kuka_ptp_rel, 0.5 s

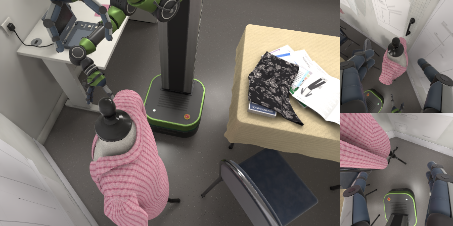R joints 22 -1 87 61 -82 56, 537 -247 945, 50 19 -85, -5 -97 -25, 126, tips 0 -75 146, 12 74 147, -12 74 147. L joints -37 58 92 -18 -92 129, 698 -74 1525, 64 40 -66, 53 -85 0, 95, tips 0 57 146, 12 -55 146, -12 -56 147. Torso joints 816. Camera 1063 214 1921, -48 -12 -87, -22 98 -1

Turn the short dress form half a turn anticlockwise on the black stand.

END
